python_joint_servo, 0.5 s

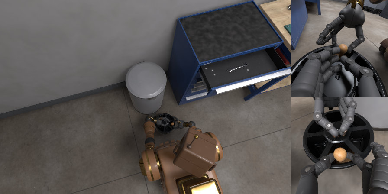R joints -18 9 92 58 -58 8, 393 -144 148, 35 65 -68, 87 -48 0, 22, tips 0 -19 144, 23 78 145, 0 21 147, -23 87 141. L joints 23 -10 31 -123 85 149, 428 -85 164, -30 -88 -36, -95 30 7, 2, tips 0 11 145, 23 -8 147, 0 -9 147, -23 1 142. Torso joints 265. Camera 101 205 1975, 36 -7 -93, -27 -96 -3
right.servo_j([-0.313, 0.153, 1.603, 1.014, -1.010, 0.138])
right.gripper.move(0.022)
right.move_thumb(0.000, -0.019, 0.144)
right.move_index(0.023, 0.078, 0.145)
right.move_middle(0.000, 0.021, 0.147)
right.move_ring(-0.023, 0.087, 0.141)
left.servo_j([0.409, -0.176, 0.548, -2.152, 1.484, 2.607])
left.gripper.move(0.002)
left.move_thumb(0.000, 0.011, 0.145)
left.move_index(0.023, -0.008, 0.147)
left.move_middle(0.000, -0.009, 0.147)
left.move_ring(-0.023, 0.001, 0.142)
torso.move(0.265)

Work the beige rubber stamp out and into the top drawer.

right.servo_j([-0.306, 0.145, 1.580, 1.019, -1.005, 0.122])
right.gripper.move(0.026)
right.move_thumb(0.000, -0.022, 0.143)
right.move_middle(0.000, 0.023, 0.147)
left.servo_j([0.410, -0.173, 0.533, -2.161, 1.466, 2.589])
left.gripper.move(0.000)
left.move_thumb(0.000, 0.010, 0.145)
left.move_middle(0.000, -0.008, 0.147)
left.move_ring(-0.023, -0.031, 0.153)
